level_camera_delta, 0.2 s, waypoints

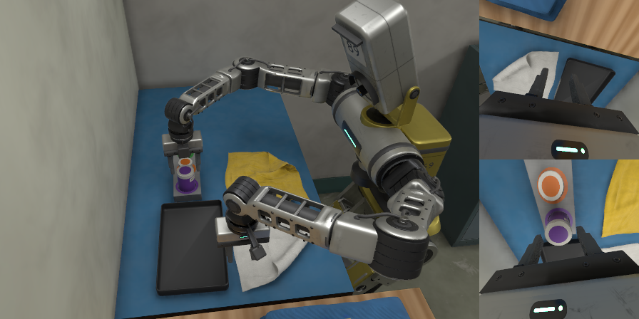R -163 841 915, 0 100 0, 98 0 19, 66. L 6 785 559, -1 100 5, -99 0 -13, 42. Base. Camera 1724, 0 66 75, 100 0 0

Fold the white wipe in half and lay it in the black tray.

R514460491500501499494 L502503501 B500500500
